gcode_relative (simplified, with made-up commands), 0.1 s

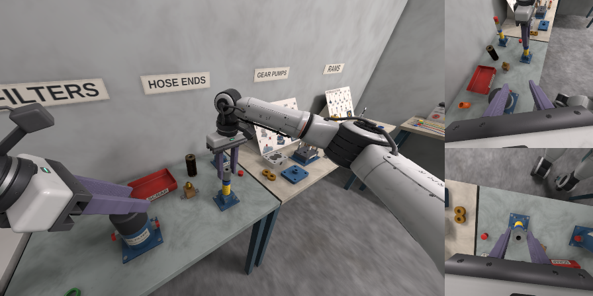R 551 -142 958, 0 0 -100, -32 95 0, 45. L 409 110 1064, 41 -45 -79, -74 -67 0, 56. Base. Camera 156 -23 1328, 82 -21 -54, -25 -97 0

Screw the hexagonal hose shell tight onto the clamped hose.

T1 G91 G1 X0.0 Y0.0 Z0.0 A0.0 B0.0 C0.1 S4.8
